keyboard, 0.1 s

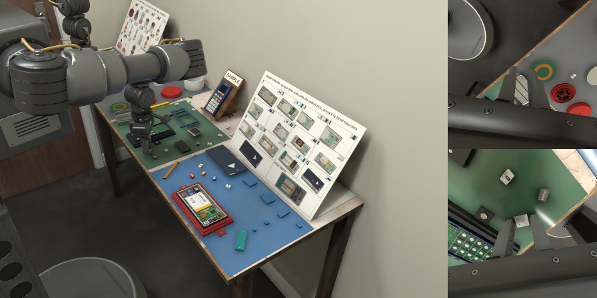R -266 781 1058, 0 100 0, -5 0 -100, 26. L -509 646 1304, 0 100 0, 37 0 93, 18. Base. Camera 797, 0 60 80, 100 0 0

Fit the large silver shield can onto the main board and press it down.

-
